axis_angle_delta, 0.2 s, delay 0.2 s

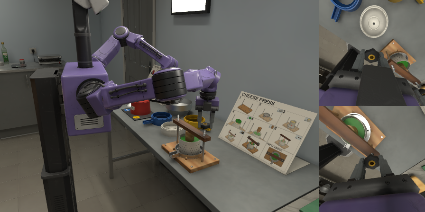R 528 -214 210, -1 0 -100, 90 -44 -1, 40. L 474 121 216, -1 1 -100, 63 -77 -2, 40. Base. Camera 43 -1067 620, 29 90 -32, 95 -30 1

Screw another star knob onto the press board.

right position: 0.0 0.0 0.0; gripper: 3.0
left position: 0.9 -11.5 0.8; rotation: -0.02 -0.03 1.00 18.6; gripper: 3.0
base: 0.0 0.0 0.0
